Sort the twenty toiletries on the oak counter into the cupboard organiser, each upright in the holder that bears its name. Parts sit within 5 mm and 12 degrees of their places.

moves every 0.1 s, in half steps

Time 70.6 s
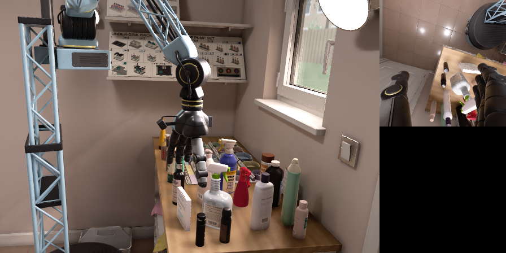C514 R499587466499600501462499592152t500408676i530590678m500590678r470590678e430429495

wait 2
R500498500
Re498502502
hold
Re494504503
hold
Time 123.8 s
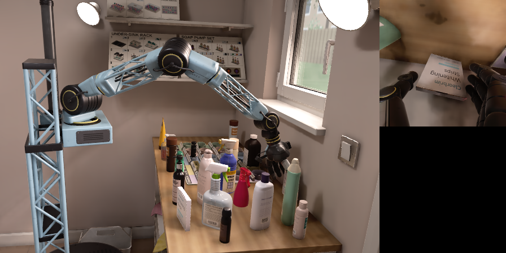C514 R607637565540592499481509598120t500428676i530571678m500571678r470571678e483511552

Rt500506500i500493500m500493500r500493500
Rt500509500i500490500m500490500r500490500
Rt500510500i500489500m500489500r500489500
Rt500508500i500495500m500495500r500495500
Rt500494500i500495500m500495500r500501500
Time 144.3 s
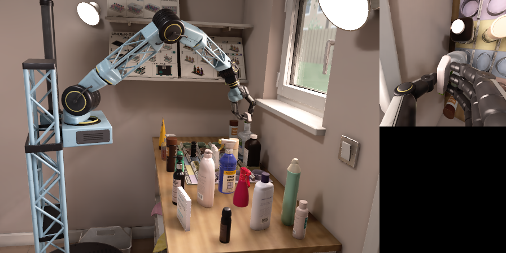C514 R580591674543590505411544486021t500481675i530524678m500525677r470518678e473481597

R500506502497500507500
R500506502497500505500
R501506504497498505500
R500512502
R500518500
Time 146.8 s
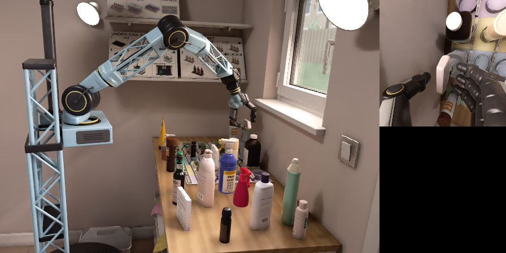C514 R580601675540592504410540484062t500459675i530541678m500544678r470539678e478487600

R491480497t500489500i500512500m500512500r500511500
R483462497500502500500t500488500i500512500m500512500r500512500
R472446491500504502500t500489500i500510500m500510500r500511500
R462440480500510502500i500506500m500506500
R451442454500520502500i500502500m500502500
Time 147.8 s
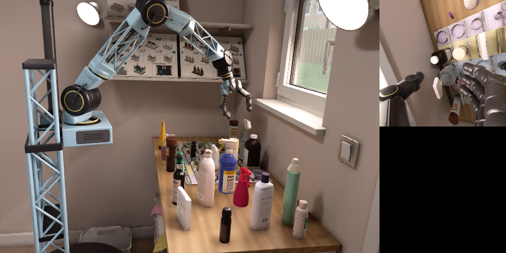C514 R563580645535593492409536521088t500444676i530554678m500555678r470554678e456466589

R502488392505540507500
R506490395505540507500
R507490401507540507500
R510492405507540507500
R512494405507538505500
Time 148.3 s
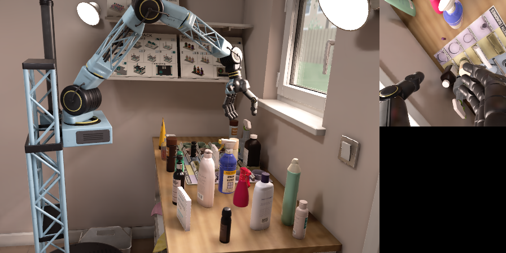C514 R565578618525596487422528555088t500444676i530554678m500555678r470554678e452463581

R514496406507538505500e500506467
R514494406507540503500e502508465
R516494406509540503500e503508469
R514496406509538503500e501508471
R516496406508538501500e503510469
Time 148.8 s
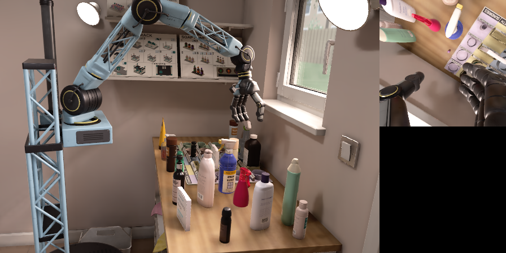C514 R568577593518597487446521582088t500444676i530554678m500555678r470554678e453465573

R516498404510540500500
R518500404510540498500
R520500403510538498500
R522502403510538498500
R523504399510538496500
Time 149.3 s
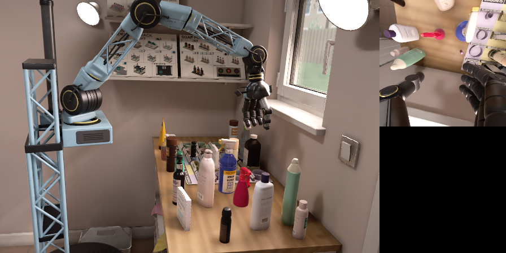C514 R574577566515598491480512597088t500444676i530554678m500555678r470554678e455469564

R526506394510538496500
R530508393507538495500
R536516392507538495500
R541520394507536493500
R545524395507532493500
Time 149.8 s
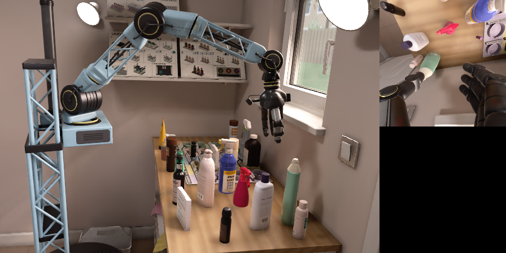C514 R584581538516598493516504599088t500444676i530554678m500555678r470554678e461479554

R544528401507528493500
R540530414505524493500e530556460
R528526438501518496500
R516520465499510496500
R508510488
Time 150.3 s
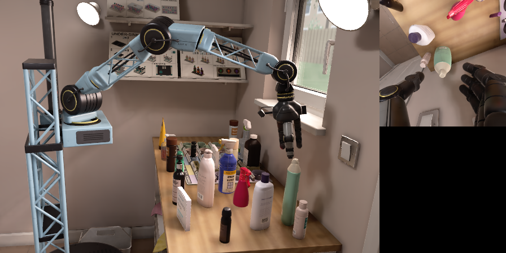C514 R592587521518598494532500595088t500444676i530554678m500555678r470554678e468492546

R501504496
R500500498500500498500
R500500500
hold
hold
hold
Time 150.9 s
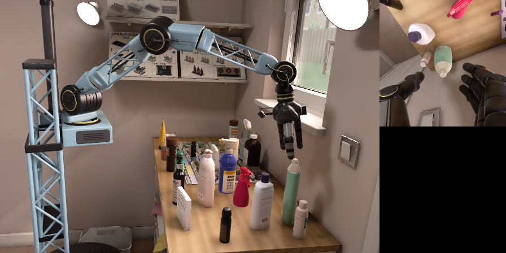C514 R592588520519598494532500595088t500444676i530554678m500555678r470554678e468492545

R506532499500498500500t500502500i500498500m500498500r500498500
R514566498500496500500t500501500i500499500m500499500r500499500
R519594495t500506500i500497500m500497500r500497500
R519592495500498500500t500502500i500499500m500499500r500499500
R514574498t500502500i500499500r500499500
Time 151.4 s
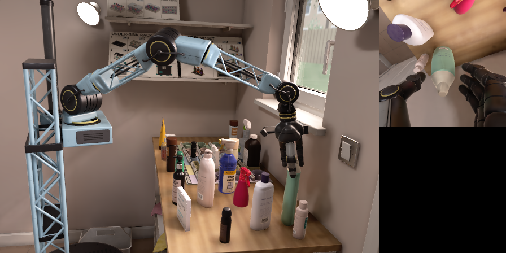C514 R596607519519598494530500595083t500447676i530552678m500553678r470552678e474502544

R510550498t500508500i500495500m500495500r500495500
R504524499t500501500i500499500m500499500r500499500
R500506500t500502500i500498500m500498500r500499500
Rt500497500
hold
Rt500502500i500498500m500498500r500498500
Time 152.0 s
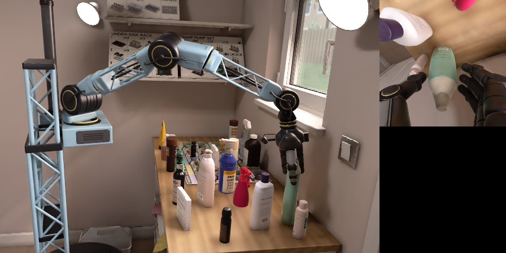C514 R597612519519598494530500595079t500449676i530550678m500550678r470550678e476505543

Rt500506500i500495500m500495500r500495500
Rt500510500i500492500m500492500r500491500
Rt500512500i500489500m500489500r500489500
Rt500512500i500488500m500488500r500488500
Rt500501500i500501500m500500499r500501500
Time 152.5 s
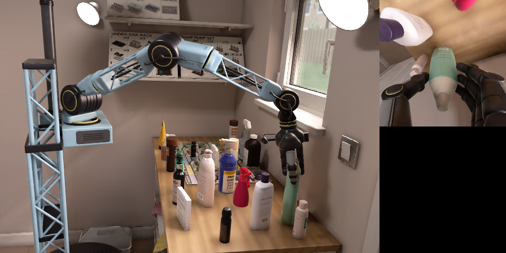C514 R596612519519598494530500595063t500457676i530538678m500543679r470538678e476505543

Rt500507498i500500499m500496499r500499499
Rt500516496i500497499m500491498r500496499
Rt500522494i500491498m500487498r500491498
Rt500520495m500486498
R500494502t500520495i500492499m500479497r500492499
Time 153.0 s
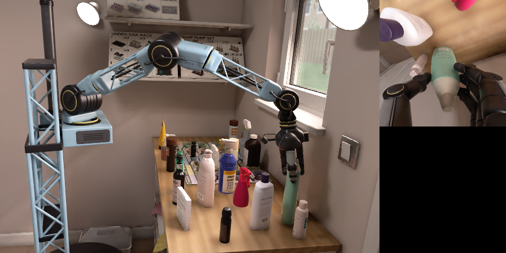C514 R597612519519598494530500595061t500463674i530532676m500548678r470532676e476505543

R499470504i500494499m500476496r500494499
R494442513t500518496i500495500m500474496
R484418537i500496500m500473496r500496500
R472412562t500519496m500471495r500496500
R467418577500496500500
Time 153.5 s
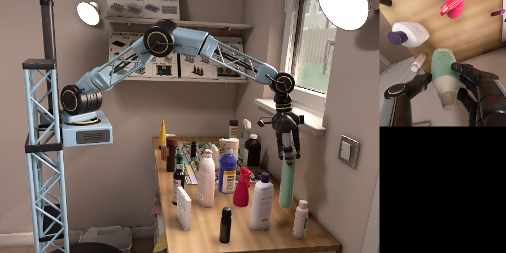C514 R593595529520598494530500595060t500464675i530527676m500548679r470526676e471494548

R465426581500492502500t500518496i500499500m500476497r500499500
R464432583500492502500t500516496i500501500m500479497e462440527
R466438587500490500500t500514496m500480497r500501500e462442529
R467442591502490500500t500512497i500502500
R468448597502488502500t500511497m500480497r500501500
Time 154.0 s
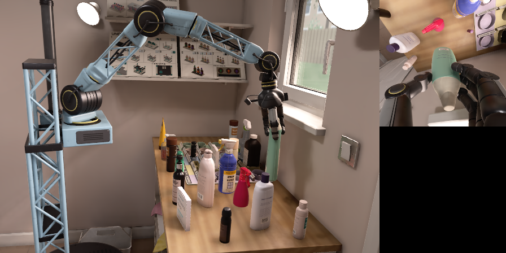C514 R583579552520598496521500598061t500464676i530528676m500549679r470527677e460477557

R473454600500488502500m500478497
R475458602500488502500m500477496
R475460604502488502500m500475496r500501500
R475462604502488500500
R477464601502486500500
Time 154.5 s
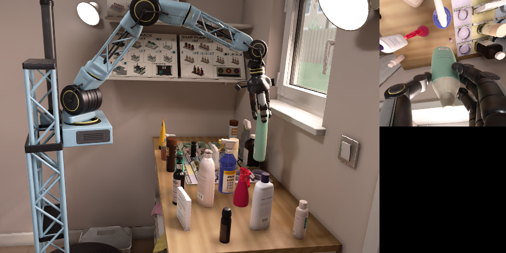C514 R577569580521598498510500600061t500463676i530529676m500547679r470528677e453467567

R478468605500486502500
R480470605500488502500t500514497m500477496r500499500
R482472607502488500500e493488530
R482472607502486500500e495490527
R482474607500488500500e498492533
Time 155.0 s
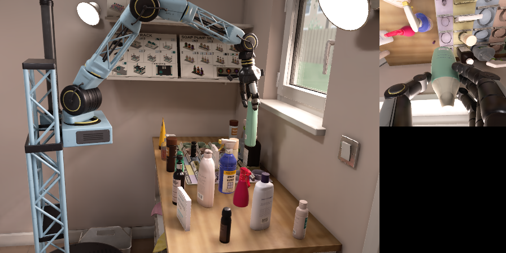C514 R572562608520598501497500600061t500463676i530529676m500547679r470528677e450463577

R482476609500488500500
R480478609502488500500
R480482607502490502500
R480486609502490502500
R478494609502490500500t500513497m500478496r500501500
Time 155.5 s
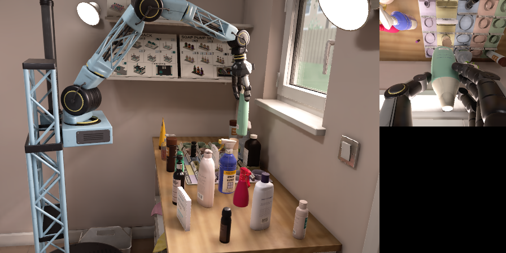C514 R566559638520598504487499599061t500463676i530529676m500547679r470528677e451462587

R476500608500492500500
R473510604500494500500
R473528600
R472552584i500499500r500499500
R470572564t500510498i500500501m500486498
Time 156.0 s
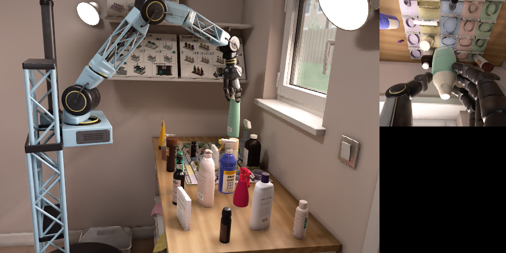C514 R559568664519598504484499599053t500465676i530528676m500542679r470528677e454463599

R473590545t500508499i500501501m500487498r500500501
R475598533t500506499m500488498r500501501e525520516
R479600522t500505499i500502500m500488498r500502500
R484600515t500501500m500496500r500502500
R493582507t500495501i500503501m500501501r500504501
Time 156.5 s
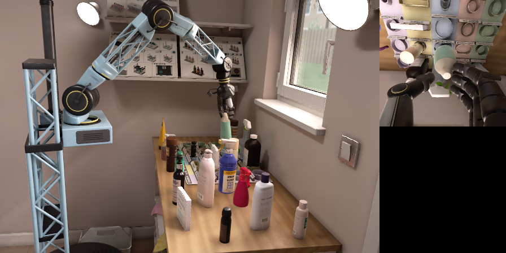C514 R554594671519598504484499599038t500470675i530532677m500531677r470530677e461469604

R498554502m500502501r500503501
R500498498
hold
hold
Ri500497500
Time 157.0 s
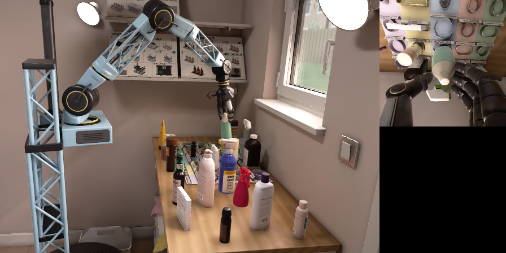C514 R554595672519598504484499599044t500466676i530535678m500533678r470532678e462470605

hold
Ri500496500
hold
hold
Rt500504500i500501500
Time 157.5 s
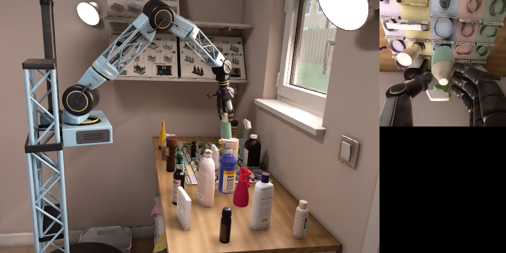C514 R554595672519598504484499599044t500466676i530533679m500533678r470532678e462470605

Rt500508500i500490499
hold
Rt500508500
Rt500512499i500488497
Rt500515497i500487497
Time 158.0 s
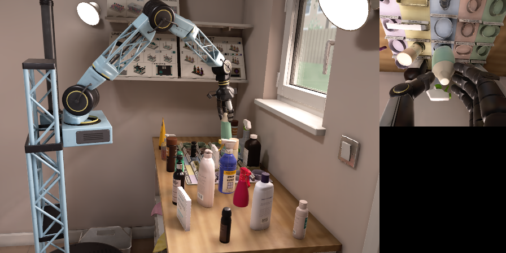C514 R554595672520598504484499599039t500471677i530534679m500533678r470532678e461470605

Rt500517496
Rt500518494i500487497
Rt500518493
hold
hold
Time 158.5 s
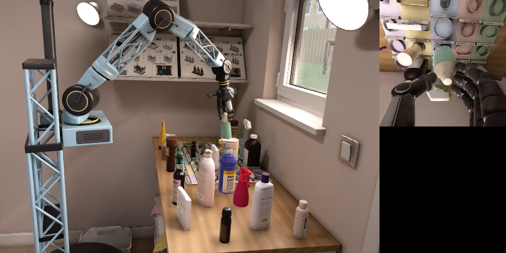C514 R554595671519598504484499599036t500475676i530537680m500535678r470532678e462470605

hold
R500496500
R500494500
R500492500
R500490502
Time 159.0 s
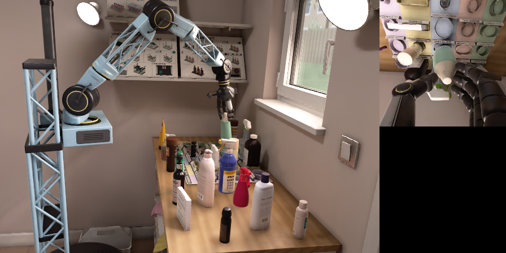C514 R554594671520598504484499599033t500478675i530538680m500534678r470532678e461470605

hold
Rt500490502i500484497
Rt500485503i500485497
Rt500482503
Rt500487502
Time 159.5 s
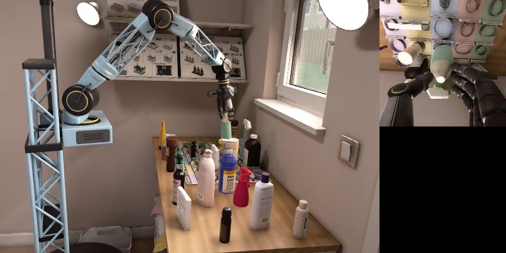C514 R554593672520598504484499599046t500464677i530526678m500533678r470532678e461470605

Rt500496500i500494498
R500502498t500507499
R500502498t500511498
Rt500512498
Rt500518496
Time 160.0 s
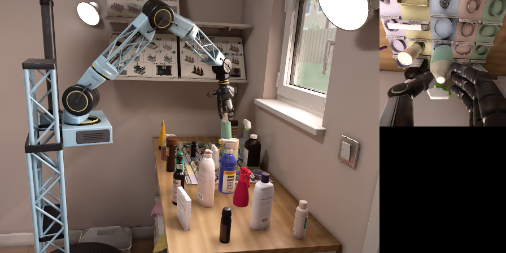C514 R554593672519598504484499599042t500468677i530526677m500533678r470532678e461470605

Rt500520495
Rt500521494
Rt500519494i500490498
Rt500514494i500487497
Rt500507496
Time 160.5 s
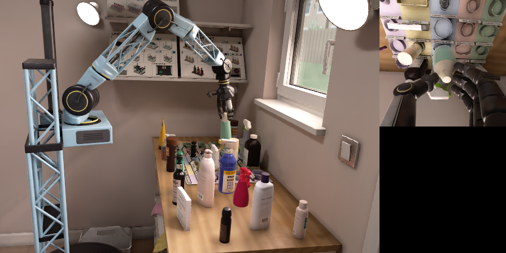C514 R554593672519598505484499599029t500481674i530534679m500533678r470532678e461470605

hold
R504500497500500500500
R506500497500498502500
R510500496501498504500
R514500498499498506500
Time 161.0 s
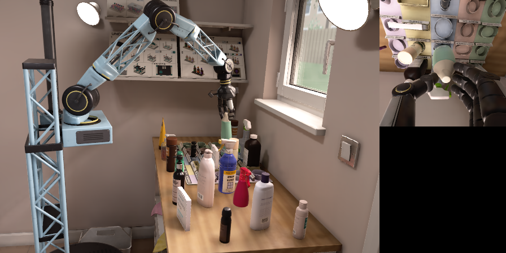C514 R555593671517598505483498599031t500479674i530533679m500533678r470532678e462471604

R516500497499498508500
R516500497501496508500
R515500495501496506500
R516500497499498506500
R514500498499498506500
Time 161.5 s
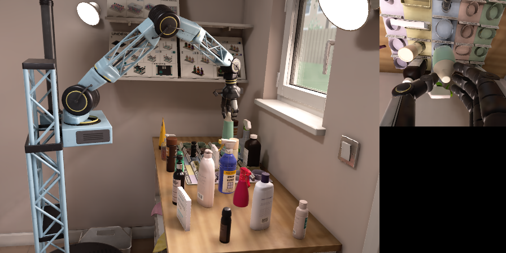C514 R559593671510599506481496598031t500479674i530533679m500533678r470532678e468476603

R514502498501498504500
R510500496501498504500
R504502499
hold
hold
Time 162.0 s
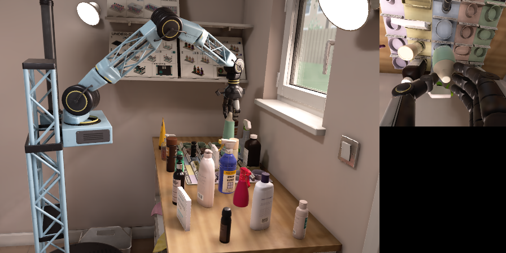C514 R560593671507600506480495598030t500479674i530533679m500533678r470532678e470479602

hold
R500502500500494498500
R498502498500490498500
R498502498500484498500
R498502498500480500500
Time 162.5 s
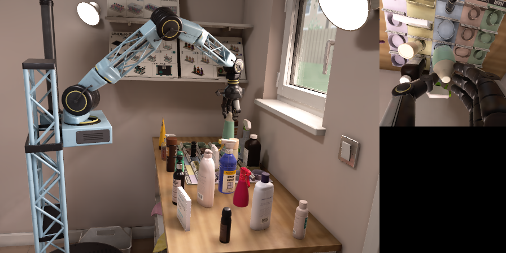C514 R560593671507599507471495596030t500479674i530533679m500533678r470532678e470479601

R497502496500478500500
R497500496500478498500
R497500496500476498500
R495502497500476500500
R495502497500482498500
